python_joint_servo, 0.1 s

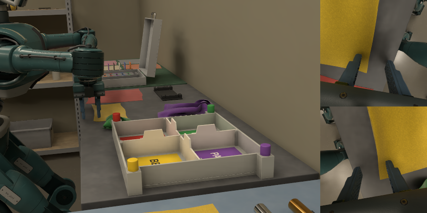R joints 88 36 -96 131 84 -85 4, 308 -93 21, 1 1 -100, 100 1 1, 44. L joints 91 35 -99 130 86 -84 5, 305 96 23, -1 1 -100, -100 -1 1, 44. Torso joints 309. Base. Camera 308 -1485 401, 18 95 -25, 98 -19 -4
right.servo_j([1.540, 0.630, -1.675, 2.281, 1.465, -1.480, 0.078])
right.gripper.move(0.044)
left.servo_j([1.594, 0.617, -1.720, 2.275, 1.509, -1.464, 0.093])
left.gripper.move(0.044)
torso.move(0.309)
base.move(0.000, 0.000, 0.000)

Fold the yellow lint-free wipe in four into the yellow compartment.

right.servo_j([1.571, 0.632, -1.676, 2.317, 1.494, -1.479, 0.110])
left.servo_j([1.609, 0.614, -1.704, 2.308, 1.532, -1.477, 0.127])
torso.move(0.308)
